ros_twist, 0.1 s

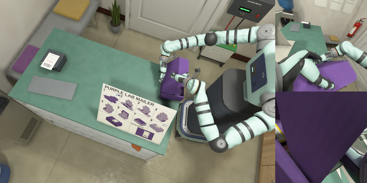R 575 -25 925, 15 31 -94, -11 95 30, 81, tips 13 -11 103, 18 89 104, 3 90 105. L 476 16 1094, -19 -77 -61, -95 -2 32, 73, tips 13 3 104, 18 -82 105, 3 -82 105. Base. Camera 714 607 2101, -1 -39 -92, -98 -17 8

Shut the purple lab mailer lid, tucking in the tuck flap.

right_twist: {linear: {x: 0.000, y: -0.005, z: 0.000}, angular: {x: 0.00, y: 0.00, z: 0.00}}
right_gripper: {position: 0.081}
right_thumb: {thumb_x: 0.000, thumb_y: 0.000, thumb_z: 0.000}
right_index: {index_x: 0.000, index_y: 0.000, index_z: 0.000}
right_middle: {middle_x: 0.000, middle_y: 0.000, middle_z: 0.000}
left_twist: {linear: {x: -0.002, y: -0.093, z: -0.048}, angular: {x: 0.00, y: 0.00, z: 0.00}}
left_gripper: {position: 0.068}
left_thumb: {thumb_x: 0.000, thumb_y: -0.022, thumb_z: 0.000}
left_index: {index_x: 0.000, index_y: 0.021, index_z: 0.000}
left_middle: {middle_x: 0.000, middle_y: 0.010, middle_z: 0.000}
cmd_vel: {linear: {x: 0.000, y: 0.000}, angular: {z: 0.00}}
